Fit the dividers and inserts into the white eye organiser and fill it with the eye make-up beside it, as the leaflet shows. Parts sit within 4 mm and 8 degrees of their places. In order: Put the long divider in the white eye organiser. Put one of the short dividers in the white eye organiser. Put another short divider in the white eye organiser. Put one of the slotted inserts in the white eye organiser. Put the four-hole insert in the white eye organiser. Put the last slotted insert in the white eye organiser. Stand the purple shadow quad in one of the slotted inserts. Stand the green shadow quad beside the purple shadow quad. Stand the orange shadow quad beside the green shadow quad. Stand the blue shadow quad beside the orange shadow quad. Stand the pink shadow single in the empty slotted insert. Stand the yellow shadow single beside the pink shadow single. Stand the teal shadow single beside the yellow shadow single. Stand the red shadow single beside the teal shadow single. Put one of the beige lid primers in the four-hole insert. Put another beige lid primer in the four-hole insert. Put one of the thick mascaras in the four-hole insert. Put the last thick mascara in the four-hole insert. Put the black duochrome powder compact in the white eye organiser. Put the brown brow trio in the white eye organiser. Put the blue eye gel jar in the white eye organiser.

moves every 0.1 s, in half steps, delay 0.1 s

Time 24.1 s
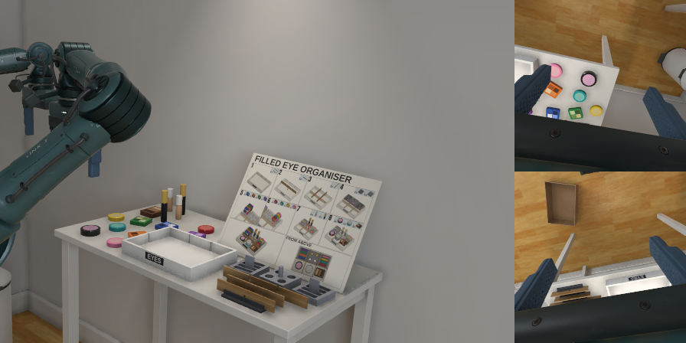C514 R410576530500600499421500561110e446534464 L358580629500600500421500561110e294544594

hold
R500496500 L500496500
R500486500e500486500 L500486500e500486500
R500472500e500470500 L500472500e500470500
R500460500e500458500 L500458500e500460500
R500452500e498456501 L500450500e502456499
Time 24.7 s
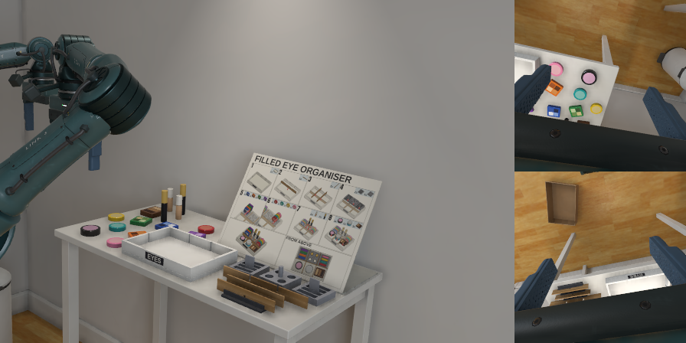C514 R410570530500600499421500561110e446528464 L358575629500600500421500561110e294539594

R500448500e498456501 L500448500e504454498
R500452500e500458500 L500454500e502456499
R500456500e500458500 L500458500e500458500
R500460500e500458500 L500460500e500458500
R500460500e500458500 L500460500e500458500
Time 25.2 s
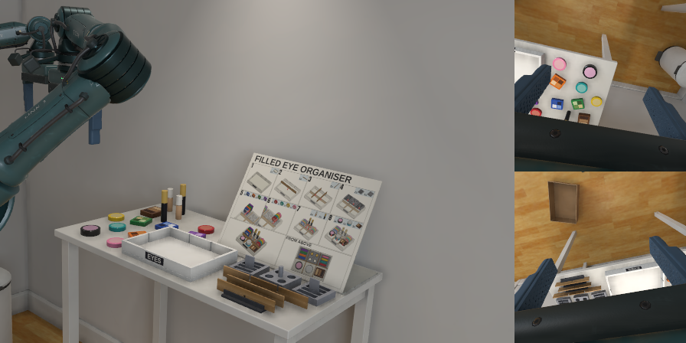C514 R410558530500600499421500561110e446517465 L358562629500600500421500561110e294527594

R500460500e500460500 L500460500e498460501
R500458500e500460500 L500458500e500460500
R500460500e500460500 L500460500e500460500
R500460500e500460500 L500460500e500460500
R500462500e500460500 L500462500e498460501
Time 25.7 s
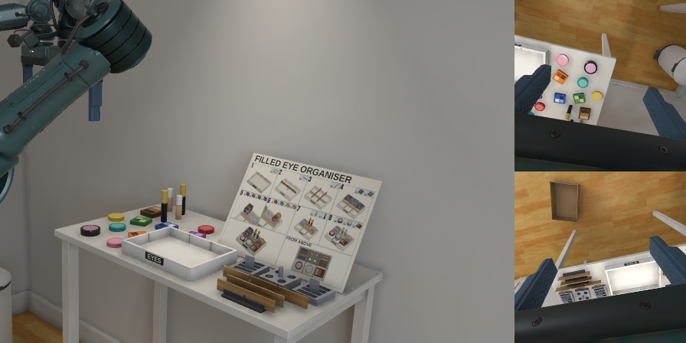C514 R410547530500600499421500561110e446506465 L358551629500600500421500561110e294516594

R500464500e502460499 L500464500e498460501
R500472500e504462498 L500472500e496462502
R500486500e502476499 L500486500e496478502
R500496500
hold
